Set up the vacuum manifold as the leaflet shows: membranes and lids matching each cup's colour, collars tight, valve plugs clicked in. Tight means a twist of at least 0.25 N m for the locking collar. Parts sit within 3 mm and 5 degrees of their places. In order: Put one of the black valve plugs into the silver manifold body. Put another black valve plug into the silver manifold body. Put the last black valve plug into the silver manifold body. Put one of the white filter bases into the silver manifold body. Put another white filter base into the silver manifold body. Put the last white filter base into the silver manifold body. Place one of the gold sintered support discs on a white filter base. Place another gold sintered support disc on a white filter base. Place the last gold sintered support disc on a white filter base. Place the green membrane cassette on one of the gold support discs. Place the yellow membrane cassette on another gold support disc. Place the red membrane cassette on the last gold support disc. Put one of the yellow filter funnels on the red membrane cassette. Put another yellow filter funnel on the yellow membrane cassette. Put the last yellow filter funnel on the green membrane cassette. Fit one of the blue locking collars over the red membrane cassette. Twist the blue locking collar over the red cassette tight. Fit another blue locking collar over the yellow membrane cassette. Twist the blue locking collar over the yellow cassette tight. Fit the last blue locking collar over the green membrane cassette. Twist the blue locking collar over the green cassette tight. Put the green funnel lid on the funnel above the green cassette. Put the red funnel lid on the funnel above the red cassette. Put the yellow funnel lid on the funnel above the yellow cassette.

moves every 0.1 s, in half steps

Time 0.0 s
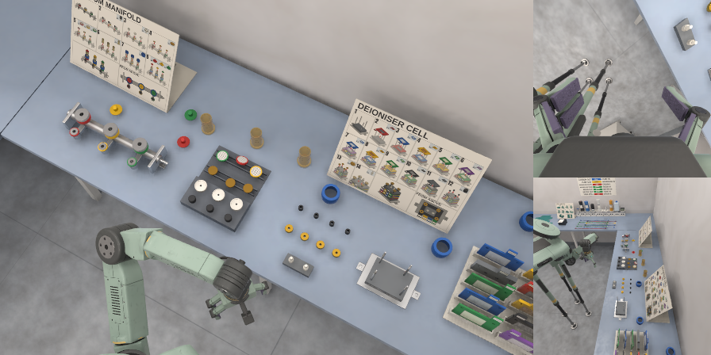C567 R473880326500600500592500538120e398857359

hold
R500494500
R500480500e500482500
R500464500e500464500
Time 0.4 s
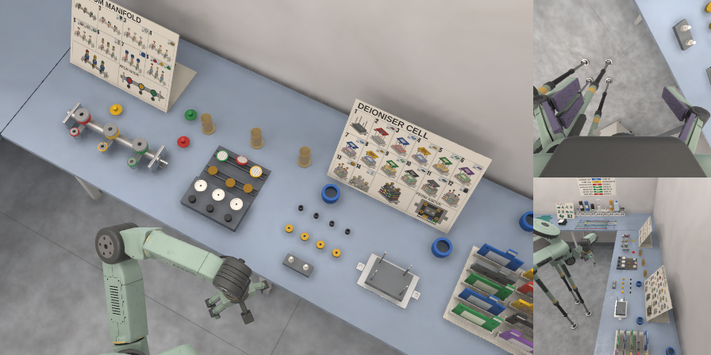C567 R473877326500600500592500538120e399856359

R500454500e500454500
R500454500e500454500
R500460500e500458500
R500474500e499470502
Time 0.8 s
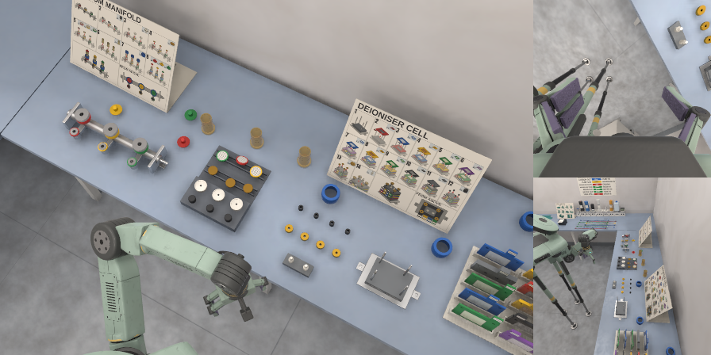C567 R473868326500600500592500538120e399846359

hold
hold
hold
hold
hold
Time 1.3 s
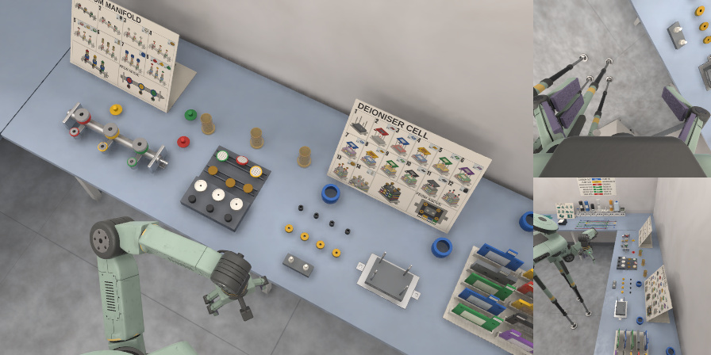C567 R473868326500600500592500538120e398845359

B501501498
B507504492
R500500500 B516509481
B525515469
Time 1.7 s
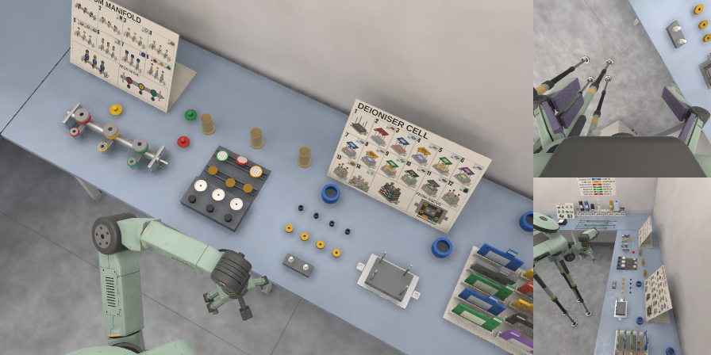C567 R473868327500600500594500535120e399845362

B534520458
B541525449
B548528441
B554530434
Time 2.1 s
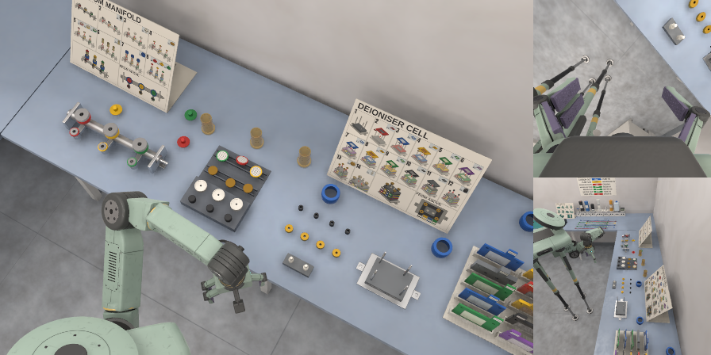C567 R472867332500600500598500520120e404845376

B558532430
B560533427
B560533427
B557531430
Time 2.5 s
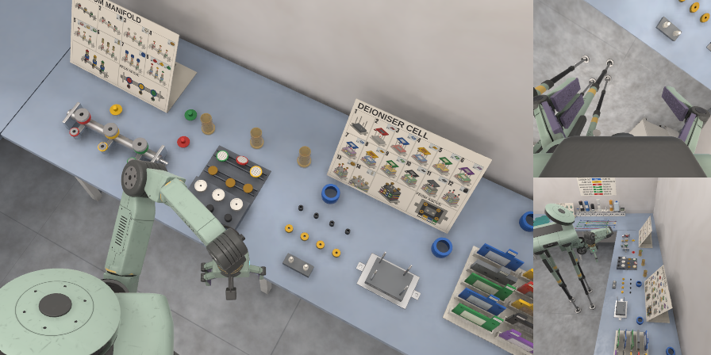C567 R471868340500600500600500498120e414845397

B555531432
B552529437
B545525445
B538522452
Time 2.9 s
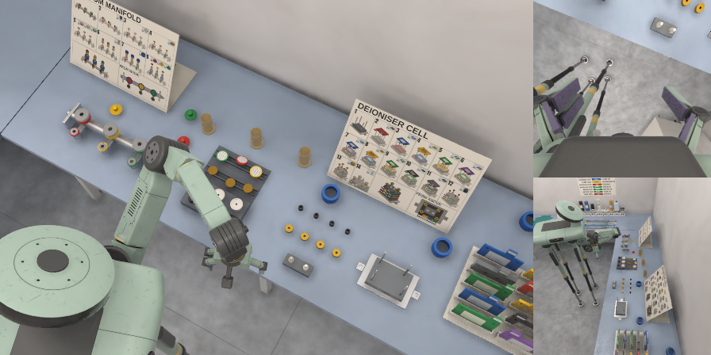C567 R472868346500600500598500481120e427845413

B530518462
B521513474
B511507486
hold
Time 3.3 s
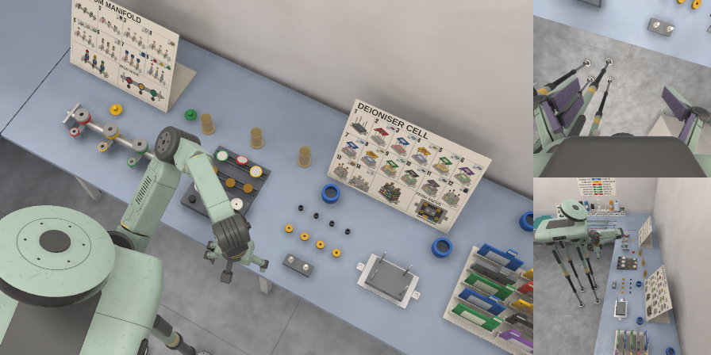C567 R473868348500600500597500474120e434845420

hold
hold
hold
hold
R502492507500494500460
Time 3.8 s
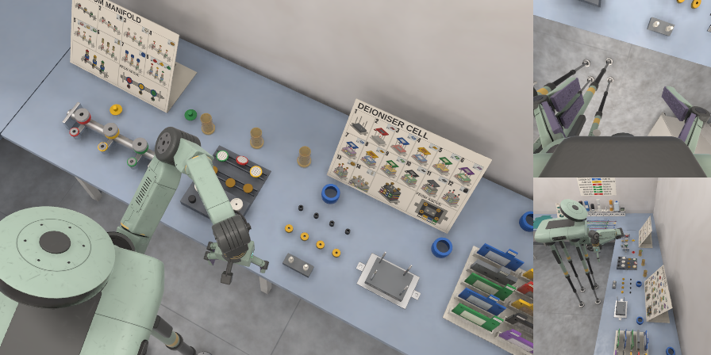C567 R473868347500600500597500474120e434845419

R501484520500484500460
R503486546500460500460
R506494573500438500460
R504506594500420500460
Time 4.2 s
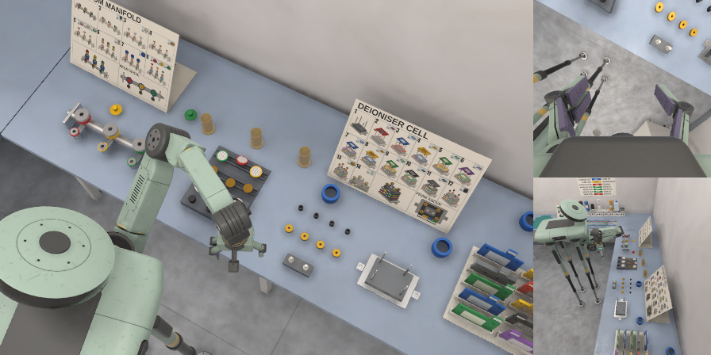C567 R474865357500600500600500501097e426843423

R501516601500412500460
R493524600500410500460
R488528596500410500460
R478532590502410501467
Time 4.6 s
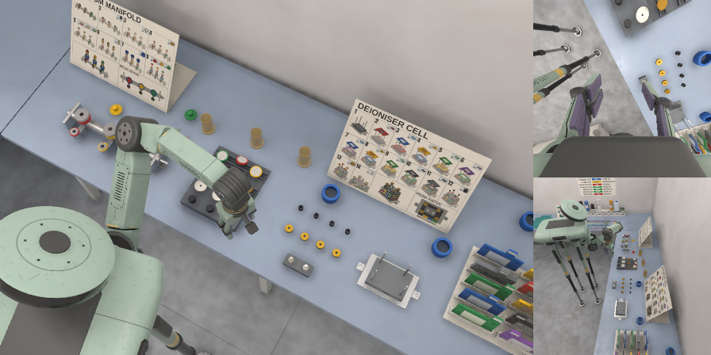C567 R473870378500600499578501563061e405842429

R469536586502410501500
R456540581502410501500
R447544576500410500500
R439550569500410500500
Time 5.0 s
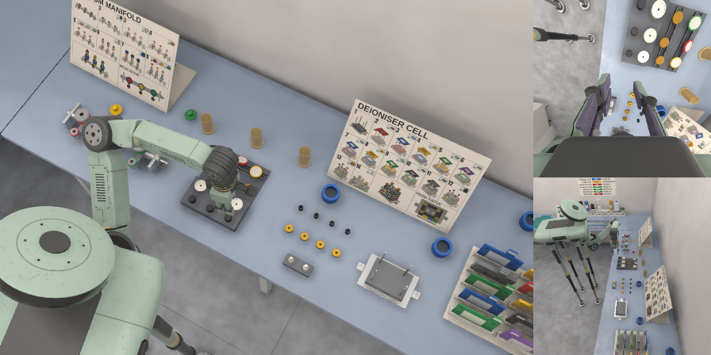C567 R464879396500600499521501598037e383842429

R433552562502416501500e397512488
R427554555502420501500e408540499
R425560550500422500500e406546494
R425564544500428500500e405532478
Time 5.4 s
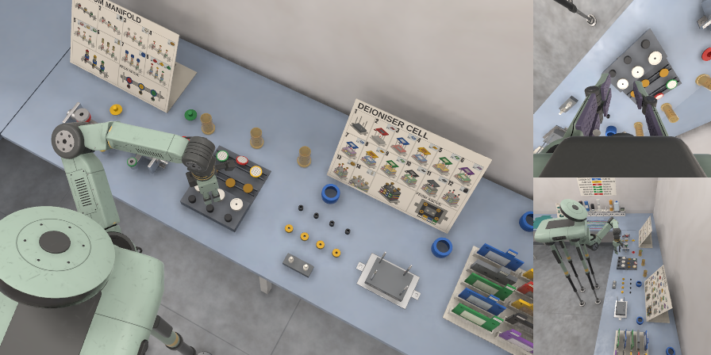C567 R448891408500600499461501592037e362848428

R430568537502434501500
R441570531502446501500
R451572526500458500500
R466566517500470500500
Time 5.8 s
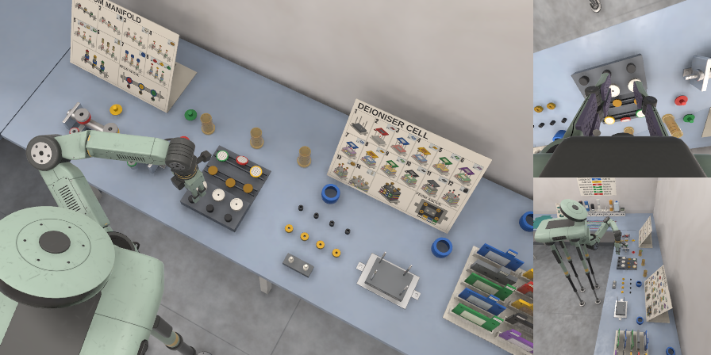C567 R435906415500600500427500569037e345853421

R479554509500482500500
R492536503500492500500
R497522501
R500512500
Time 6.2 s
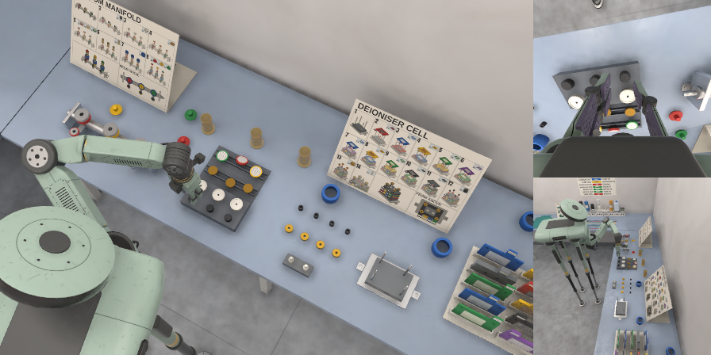C567 R432915416500600500422501562037e342856420

hold
hold
hold
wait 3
R499508502
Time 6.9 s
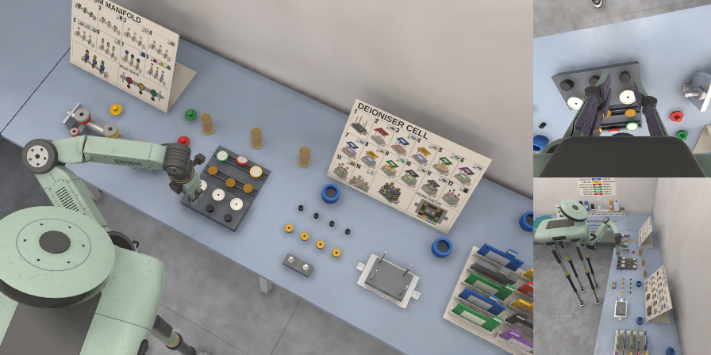C567 R432916416501600500422500562037e342856420

R499518504
R498532506
R497542507
R496544505
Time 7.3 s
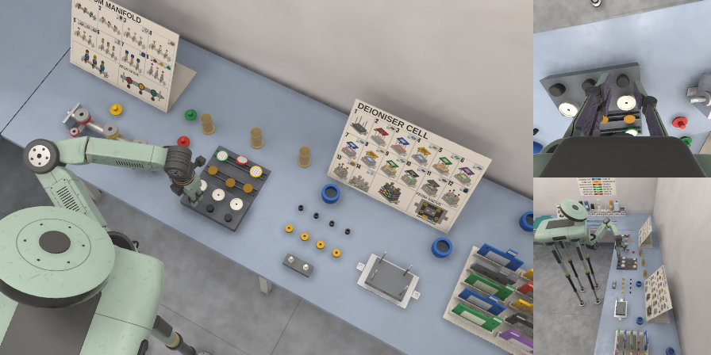C567 R432923417500600500422500562037e341859421

R499536502
R499524502
R500514500
R500508500
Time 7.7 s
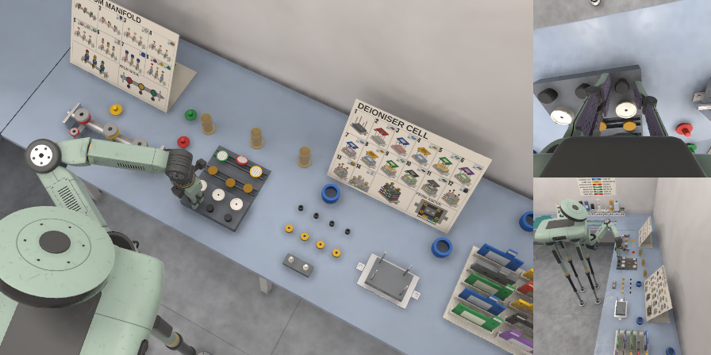C567 R432928417500600500422500562037e341861422

hold
hold
R500500500500500500476
hold
hold
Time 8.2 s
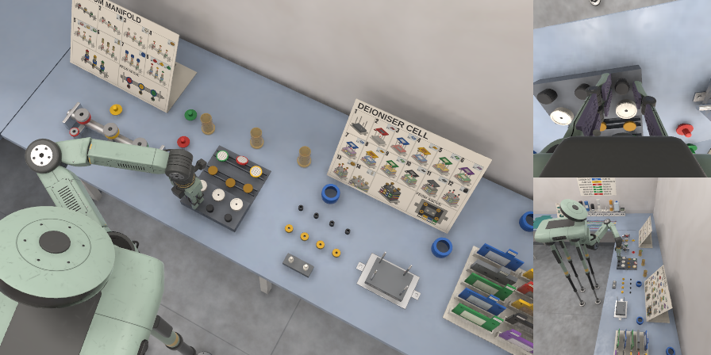C567 R432928417500600500422500562032e341861422

hold
hold
hold
hold
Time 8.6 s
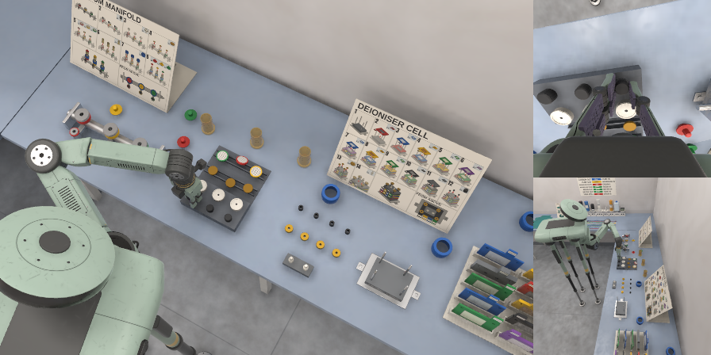C567 R432928417500600500422500562021e341861422

hold
hold
hold
R500486500
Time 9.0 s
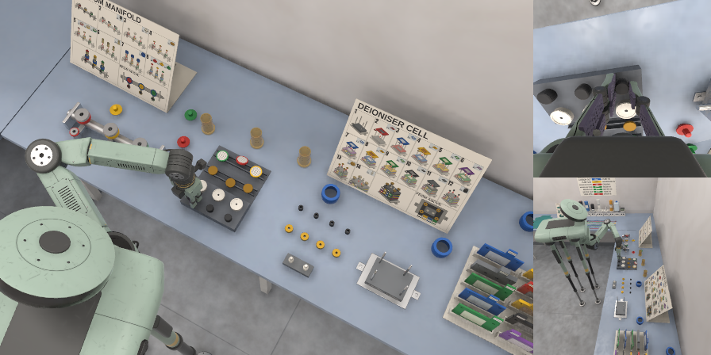C567 R432928417500600500422500562021e341861422

R497470501
R484450509
R466438521
R441440535e448500456
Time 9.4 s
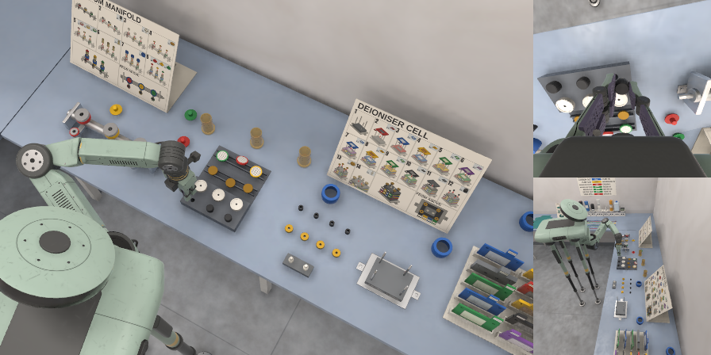C567 R427917420501600500422500562021e338858418

R421452549e437514448
R407464556e435518440
R405474556e443522443
R405478557
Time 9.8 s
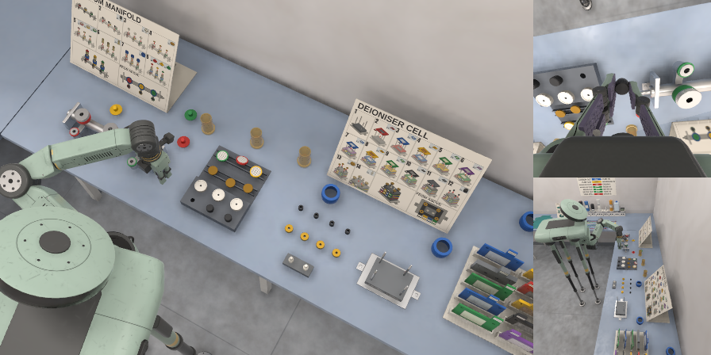C567 R408909432501600500422501562021e324862406

R407484556e459498441
R405486557501498503500e464480437
R402486559e471492448
R402488559e475502458
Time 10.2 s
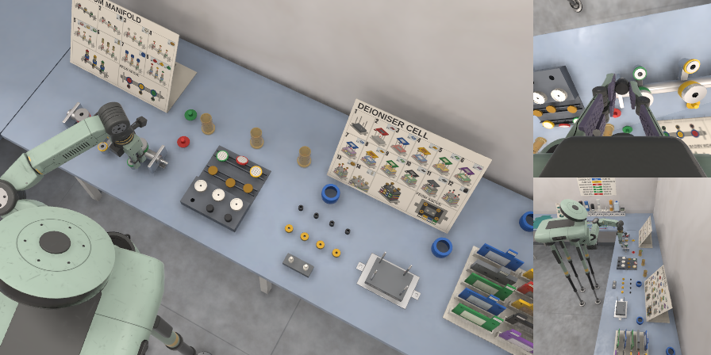C567 R387906444501600500421501562021e316862393

R404492559e482482457
R404494559e488480463
R405496557
R405500557
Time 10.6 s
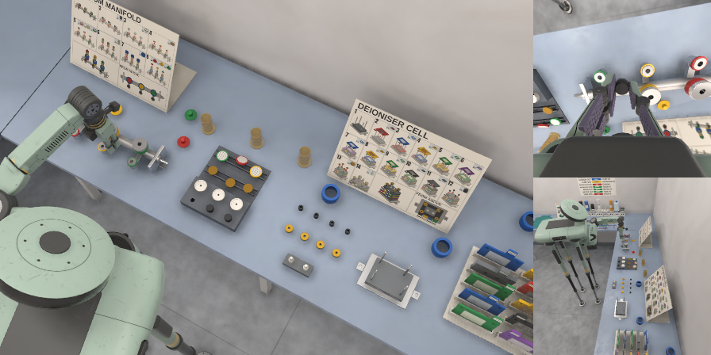C567 R367905456501600499421501562021e312861386

R403502557
R405504557
R404508559
R409512557
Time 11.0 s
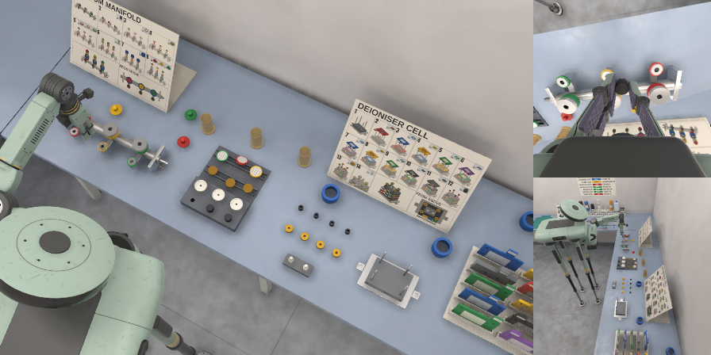C567 R346906468501600499421501562021e312864386

R418518552
R432522542
R451524532
R470522521
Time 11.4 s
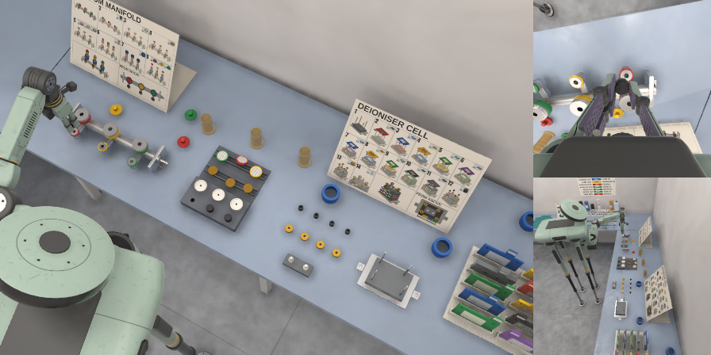C567 R333910476501600500421501562021e312866390

R487520510
R497512503
hold
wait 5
R500502500
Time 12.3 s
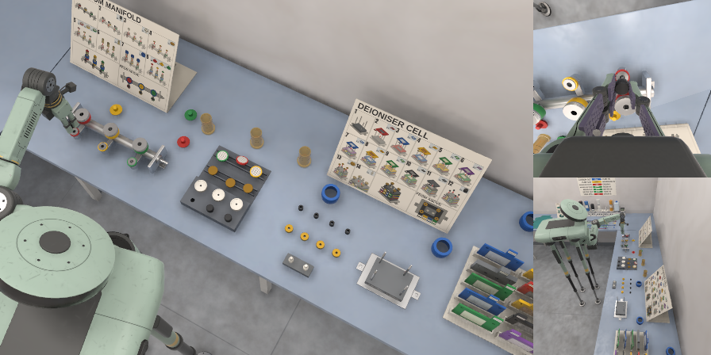C567 R332912477500600500421500562021e312868390

R501506503
R501510503
R501512503
R502512501
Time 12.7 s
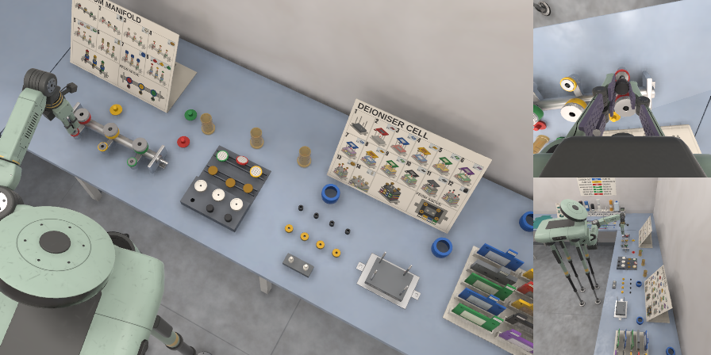C567 R332914477500600500421500562021e312869390

R500512500
R500512500
R500512500
R500512500
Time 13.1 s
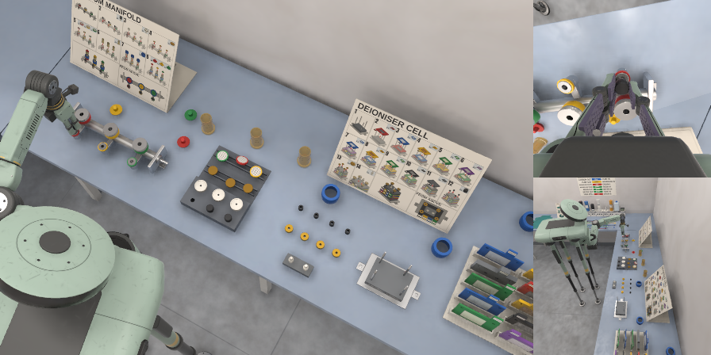C567 R332916477500600500421500562021e312870390

R500514500
R500516500
R500510500
R500510500
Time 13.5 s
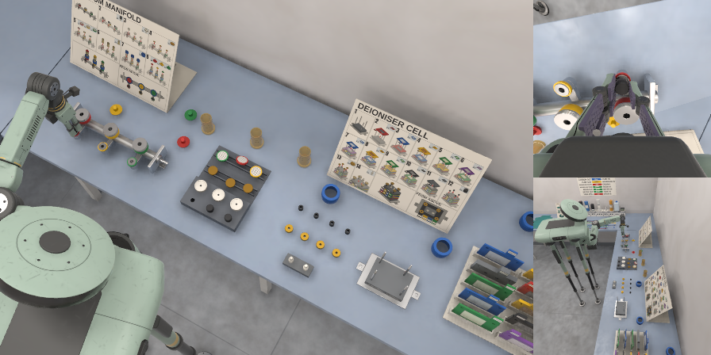C567 R332919477500600500421500562021e312871390

R500510500
R500510500
R500508500
R500512500
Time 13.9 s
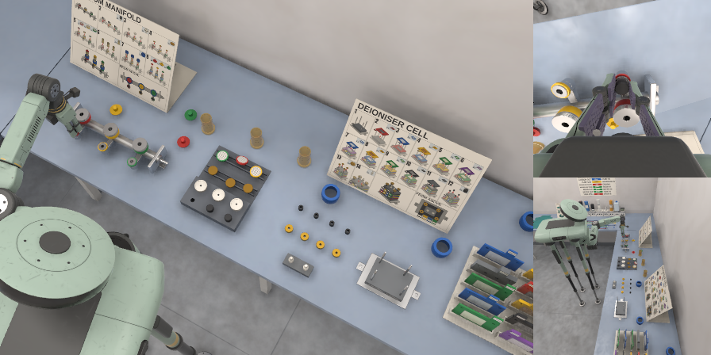C567 R332920477500600500421500562021e311872390

R500514500
R500518500
R500522500
R500524500
R499502502500500500500
R500502500
